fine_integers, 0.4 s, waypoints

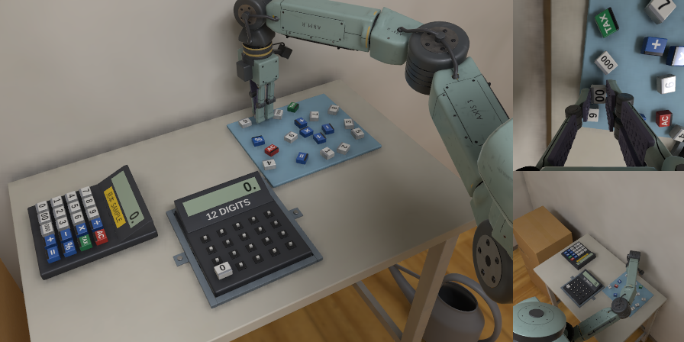R 859 119 860, 0 0 -100, -98 -21 0, 20. Base. Camera -9 459 1510, 70 -26 -67, -38 -92 -4
85948,11879,86004,-24442,19736,-7,2040,0,0,0

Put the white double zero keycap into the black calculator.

81083,14472,89458,-27902,14841,79,1469,0,14,5
